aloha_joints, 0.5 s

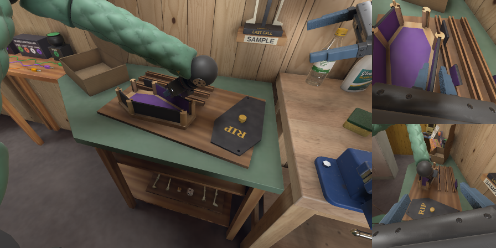R joints 62 64 -35 127 -61 56 -38, 614 -186 260, 20 90 -38, 96 -9 28, 110. L joints 117 32 -124 122 -108 101 145, 697 196 16, 38 63 -67, 86 -51 0, 24. Torso joints 516. Camera 142 14 399, 71 15 -69, 20 -98 0
[2.044, 0.555, -2.162, 2.136, -1.891, 1.767, 2.525, 0.21, 1.077, 1.120, -0.616, 2.211, -1.070, 0.972, -0.658, 1.00, 0.516]

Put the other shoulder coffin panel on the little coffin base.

[2.070, 0.562, -2.139, 2.130, -1.859, 1.787, 2.500, 0.29, 1.077, 1.120, -0.616, 2.212, -1.069, 0.972, -0.658, 1.00, 0.516]
